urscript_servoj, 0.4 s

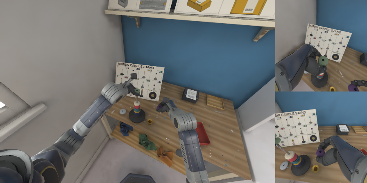R joints 7 7 -21 117 -2 -71 60, 503 -92 194, 34 55 -77, 85 -52 0, 26, tips 15 26 125, 24 66 125, 6 69 125, -10 43 56, -22 41 51. L joints 29 43 -58 109 15 -81 85, 554 59 270, 31 -57 -76, -88 -48 1, 21, tips 15 -22 124, 15 -70 125, 7 -45 63, -10 -42 56, -22 -42 51. Torso joints 601. Base. Camera 115 8 706, 71 7 -70, 10 -100 0
servoj([0.1296, 0.1247, -0.3678, 2.0385, -0.0381, -1.2432, 1.0457]) # right
rq_move(185) # right
set_thumb([0.015, 0.026, 0.125]) # right
set_index([0.024, 0.066, 0.125]) # right
set_middle([0.006, 0.069, 0.125]) # right
set_ring([-0.010, 0.043, 0.056]) # right
set_little([-0.022, 0.041, 0.051]) # right
servoj([0.5136, 0.7452, -1.0036, 1.9024, 0.2703, -1.4191, 1.4821]) # left
rq_move(200) # left
set_thumb([0.015, -0.022, 0.124]) # left
set_index([0.015, -0.070, 0.125]) # left
set_middle([0.007, -0.045, 0.063]) # left
set_ring([-0.010, -0.042, 0.056]) # left
set_little([-0.022, -0.042, 0.051]) # left
set_torso([0.601])
set_base([0.000, 0.000, 0.0000])

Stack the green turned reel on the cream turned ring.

servoj([0.1294, 0.1256, -0.3679, 2.0387, -0.0382, -1.2443, 1.0461]) # right
rq_move(225) # right
set_thumb([0.016, 0.034, 0.123]) # right
set_index([0.023, 0.062, 0.124]) # right
set_middle([0.006, 0.065, 0.124]) # right
set_little([-0.021, 0.041, 0.052]) # right
servoj([0.5584, 0.6743, -1.0646, 1.8849, 0.2192, -1.3394, 1.4733]) # left
rq_move(241) # left
set_thumb([0.015, -0.033, 0.122]) # left
set_index([0.016, -0.059, 0.123]) # left
set_ring([-0.010, -0.043, 0.056]) # left
set_little([-0.022, -0.042, 0.050]) # left
set_base([0.000, 0.000, -0.0001])
